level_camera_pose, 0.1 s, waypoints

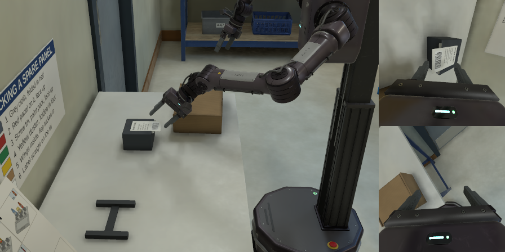R 155 715 1998, -42 91 1, 48 21 85, 110. L -115 805 1467, -71 71 2, -71 -71 2, 65. Base. Camera 1714, 0 50 87, 100 0 0
R539679749458591501548521585110 L471701617429571502429429502065 B500500500

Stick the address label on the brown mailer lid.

L468704617429570502430429502065
